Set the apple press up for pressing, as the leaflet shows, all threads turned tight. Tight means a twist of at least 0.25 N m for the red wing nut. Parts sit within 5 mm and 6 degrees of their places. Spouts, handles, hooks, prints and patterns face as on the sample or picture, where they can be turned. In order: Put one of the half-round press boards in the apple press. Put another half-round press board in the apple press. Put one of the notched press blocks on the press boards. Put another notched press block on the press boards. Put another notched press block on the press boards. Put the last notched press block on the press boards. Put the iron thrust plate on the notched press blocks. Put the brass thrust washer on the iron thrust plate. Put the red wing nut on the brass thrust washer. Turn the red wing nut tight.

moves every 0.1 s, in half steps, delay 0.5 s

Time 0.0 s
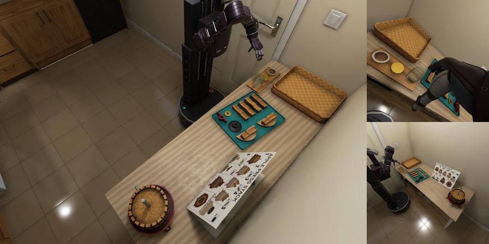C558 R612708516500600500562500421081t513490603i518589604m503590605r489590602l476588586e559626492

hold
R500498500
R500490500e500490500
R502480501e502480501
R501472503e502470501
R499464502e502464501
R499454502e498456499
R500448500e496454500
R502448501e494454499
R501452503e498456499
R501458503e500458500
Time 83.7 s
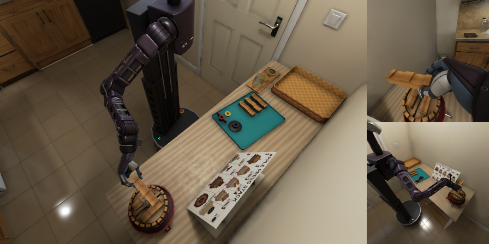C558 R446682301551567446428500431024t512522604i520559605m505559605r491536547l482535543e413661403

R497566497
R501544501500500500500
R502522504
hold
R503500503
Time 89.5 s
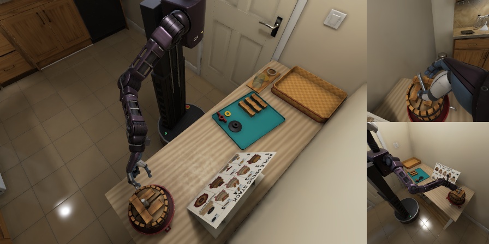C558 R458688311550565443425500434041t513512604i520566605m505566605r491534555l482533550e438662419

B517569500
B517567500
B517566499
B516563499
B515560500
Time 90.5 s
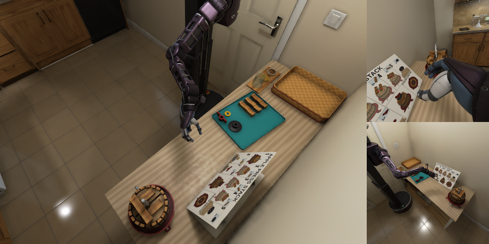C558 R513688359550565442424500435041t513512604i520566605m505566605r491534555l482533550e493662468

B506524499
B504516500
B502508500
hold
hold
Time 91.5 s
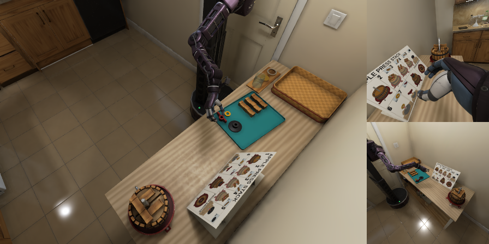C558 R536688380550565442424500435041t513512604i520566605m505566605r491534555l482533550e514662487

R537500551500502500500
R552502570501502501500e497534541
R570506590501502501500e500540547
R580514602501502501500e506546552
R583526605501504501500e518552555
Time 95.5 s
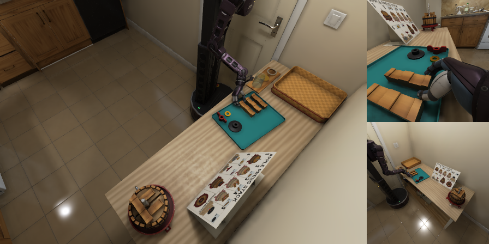C558 R591757454539571441417500445041t513512604i520566605m505566605r491534555l482533550e547699533

Rt500500499i500499500m500500499
Rt501512497i499495498m499496498r500500499l501500499
Rt502524492i498490496m499491495r500500497l501500498
Rt503530489i498486495m499487495
Rl501500498
Ri498484496m500486495r500500498l501500498
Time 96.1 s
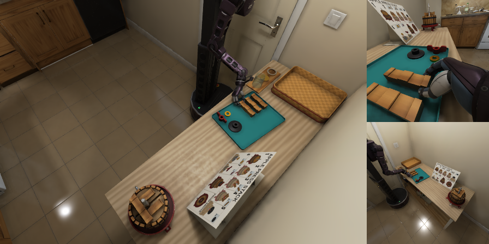C558 R591757454539571441417500445026t513518605i521557606m506557606r491534555l482533550e547699533

Ri498484495r500500498
Rr500500498l500500498
hold
Rr500500498l500500498
R500498500
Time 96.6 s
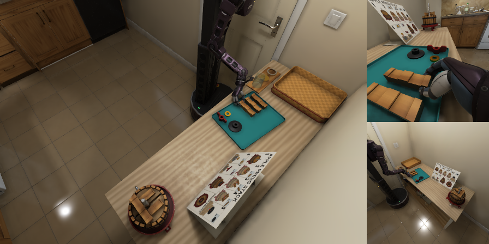C558 R591757454539571441417500445024t513521604i520557605m505558605r491534552l483533548e547699533

R500486500
R501470501r500501498l500501499
R501452501e482496502
R501438501e477494504
R501434501e480494504
R501440501r500501499l500501499
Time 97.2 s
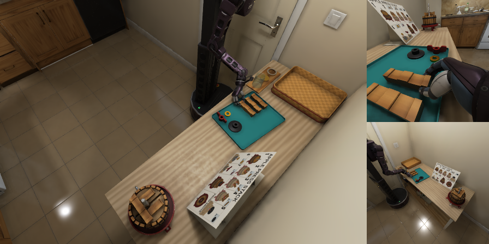C558 R591756453539571441417500445024t513520604i520557605m506557605r492534549l482533545e547699533

R503452500
R503468500
R501484501
hold
hold
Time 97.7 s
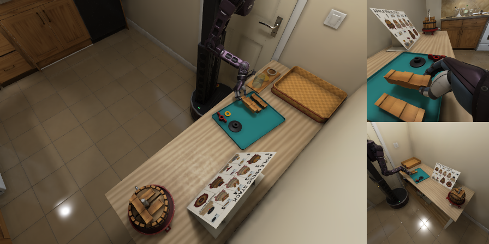C558 R590741454539571441417500445024t513520604i520557605m506557605r492535548l482534544e542698534

hold
B499496500
B498490500
B496482500
B494475500
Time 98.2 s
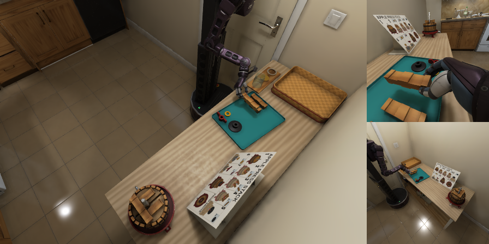C558 R591737453539571441417500445024t513520604i520557605m506557605r492535547l482535543e541697535

B492468500
B490462500
B489456499
B488452499
B487447500
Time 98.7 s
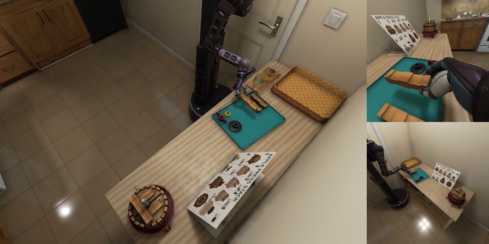C558 R586737449539571441417500445024t513520604i520557605m506557605r492535547l482535543e536697530

B487444500
B486440500
B485439500
B485438500
B485438499
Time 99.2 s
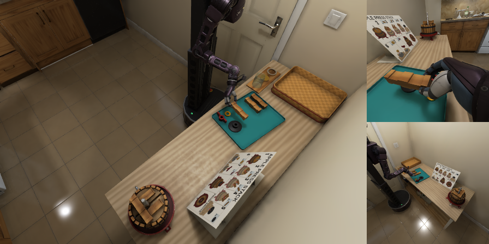C558 R566737432539571441416500445024t513520604i520557605m506557605r492535547l482535543e517697513

B485438499
B485439500
B486441500
B486444500
B487449499
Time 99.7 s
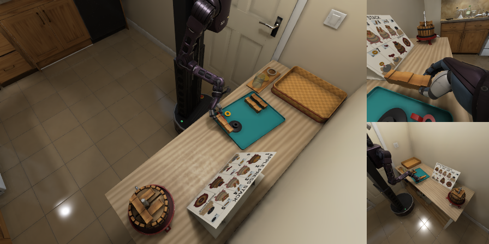C558 R537737406539571441416500445024t513520604i520557605m506557605r492535547l482535543e491697490

B489454499
Rt504528490r500501500 B490459500
B491464500
B493470500
B495478500
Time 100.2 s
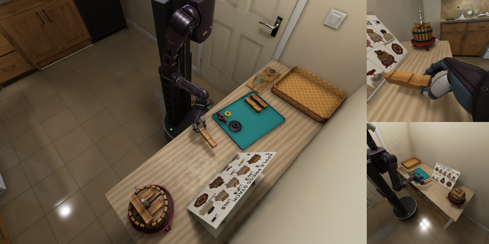C558 R513737385539571441416500445024t513520604i520557605m506557605r492535547l482535543e467698468

B496485500
R506498503499500501500 B498492500
hold
hold
hold
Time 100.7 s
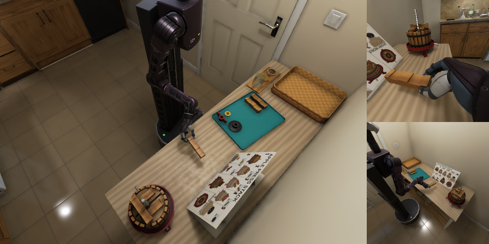C558 R501737374539571441416500445024t513520604i520557605m506557605r492536547l482535543e453698456

hold
hold
R487486499
R474470498
R456454495499498499500
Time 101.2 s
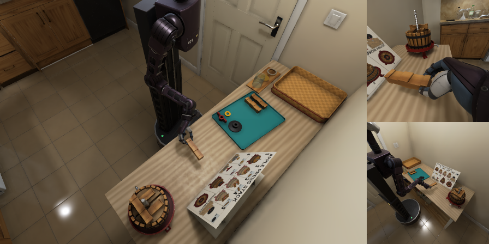C558 R500737373538571441416499445024t513520604i520557605m506557605r492536547l482535543e451698454

R440438491499496499500
R427418482499494499500
R421404471497494500500e429462494
R428400458496494499500e433460479
R440402450496492499500e435456459
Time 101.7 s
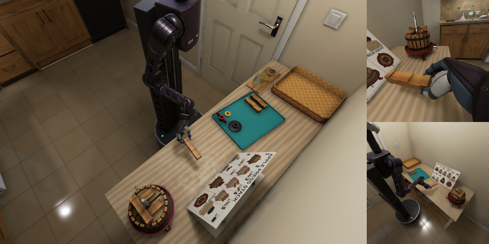C558 R494731372539571441417500445024t513520604i520557605m506557605r492536547l482535543e446696455

R461418448497492497500e448460447
R478436450e468470449
R488450454499496499500e482476451
R494458454497496500500e487480452
R489458441497496500500e486476444
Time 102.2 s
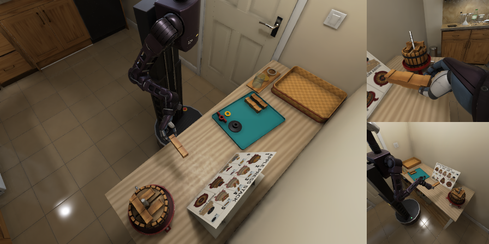C558 R475707363544569442420500440024t513520604i520557605m506557605r492536547l482535543e427685450

R483452421496496499500e487470434
R474454405497496497500e489462430
R468462399499496499500e492460432
R467474412e498466443
R469488428e501476457
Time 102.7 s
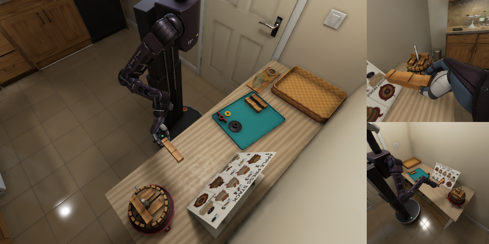C558 R471694350547568443423500436024t513520604i520557605m506557605r492536547l482535543e421678436

R469498436e504480463
R469508436e506482464
R466528433e513488466
R466548433e520496467
R477566451e523508475
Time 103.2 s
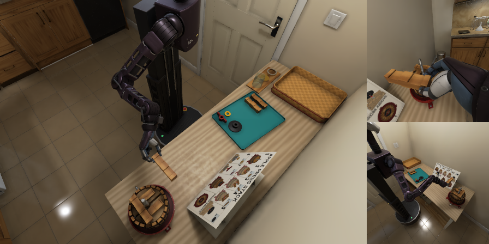C558 R463686326550567444425500434024t513520604i520557605m506557605r492536547l482535543e420669420

R486574474e526518486
R494566492e522522496
R501544501
R503522503
R503508503
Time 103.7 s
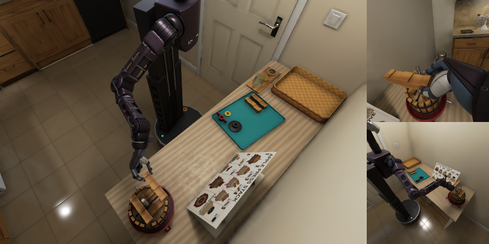C558 R455695309550566444425500434024t513520604i520557605m506557605r492536547l482535543e423667412

hold
hold
hold
hold
hold
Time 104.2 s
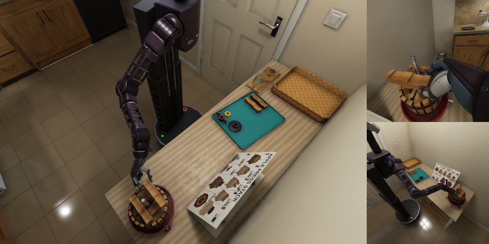C558 R454705308549567444425500434024t513520604i520557605m506557605r492536547l482535543e427671412

R502498504
hold
hold
R501498501
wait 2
R496508496
R490520491501500499500
R487530488
R487534488
R491532492
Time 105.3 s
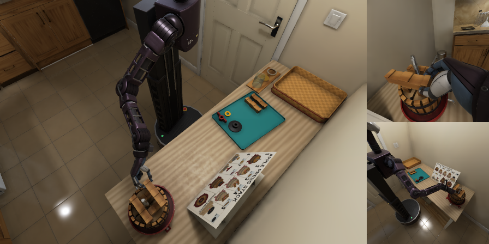C558 R454705308549567444425500434024t513520604i520557605m506557605r492536547l482535543e427671412

R497524497
R500520500
R501516501
R503510503
hold
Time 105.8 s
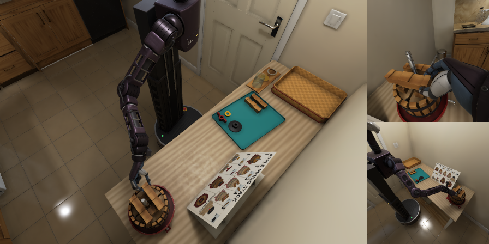C558 R451712305550567445425501434024t513520604i520557605m506557605r492536547l482535543e430672410

hold
hold
Rt502515496i499492498m499493498
Rt500499500i500499500m500499500
Rt500498500i500502500m500502500
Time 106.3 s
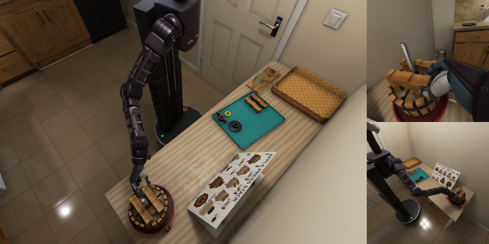C558 R451716305550567444425501434024t513520604i520557605m506557605r492536547l482535543e432673409

Rt500496500i500504500m500504500
Rt500493500i500509500m500509500r500500501l500500501
Rm500508500r500499504l501498502
Rt500497500i500504500m500504500r500499503l501499504
Rr500498505l500499503
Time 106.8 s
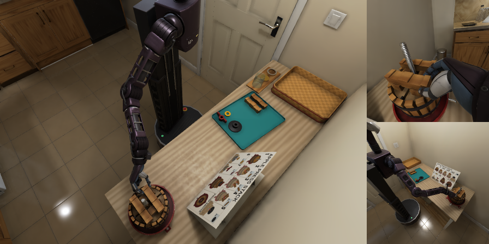C558 R450716305550567444425501434028t513518604i520558606m506558605r492536547l482535543e432673409

Rt500501500r500500503
Rr500500503l500500501
Rr500500502l500500501
Rl500500501
Rr500500501l500500501
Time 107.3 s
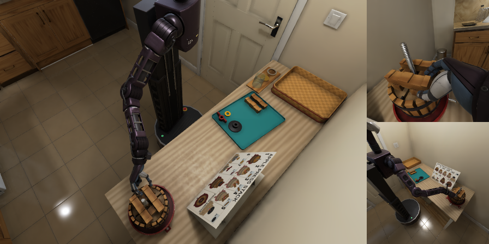C558 R451716305550567444425501434041t513512604i520566606m505566605r492535551l482533546e432673409

R501496501r500499501l501500503
R501484501
R501468501l500500501
R501452501e476474497
R501442501
R501448501
R501464501l501500500
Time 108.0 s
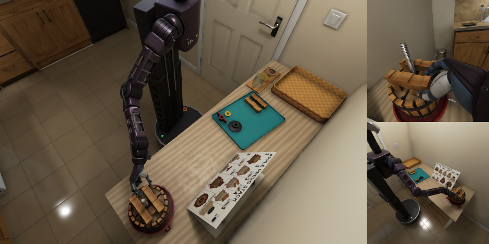C558 R450715305550567444425501434041t513513604i520566606m505566605r492534555l482533550e431673409

R501480501
hold
hold
hold
R503494503
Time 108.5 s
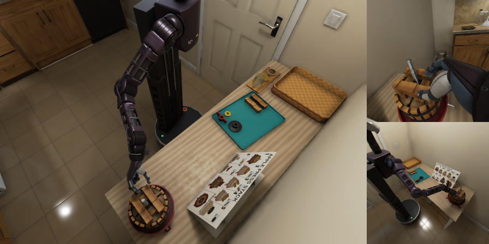C558 R450703305550567444425501434041t513513604i520566606m505566605r492533555l482533550e426667409

R503482503e500480497
R503464503e500462497
R501452501e500452497
R501448501e500452497
R501448501e500452497
R501458501e501456499
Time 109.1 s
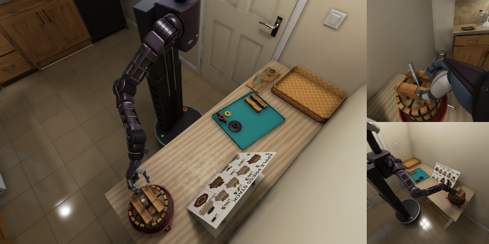C558 R450701305550567444425501434041t513513604i520566606m505566605r492533555l483533550e425666409

R501474501e504466498
hold
hold
R504500501
hold
